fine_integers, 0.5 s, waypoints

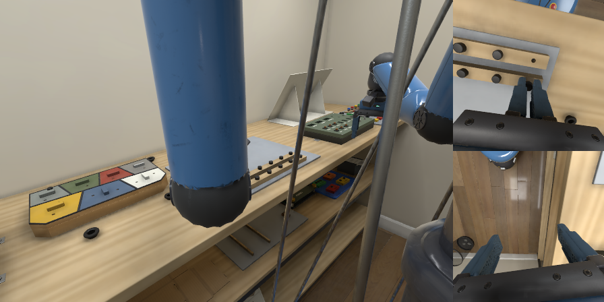R 456 -353 88, 0 0 -100, 74 67 0, 94. L 373 178 44, 0 0 -100, -50 87 0, 12. Base. Camera -189 230 364, 92 -13 -38, -16 -98 -6
45628,-35297,8833,-12733,-28700,-35,9400,37322,17808,4446,-8093,30320,-33,1221,0,0,0

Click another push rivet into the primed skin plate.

45624,-35286,8840,-12734,-28702,-36,9400,37671,24231,8944,-8099,30334,-18,0,3,-2,-1
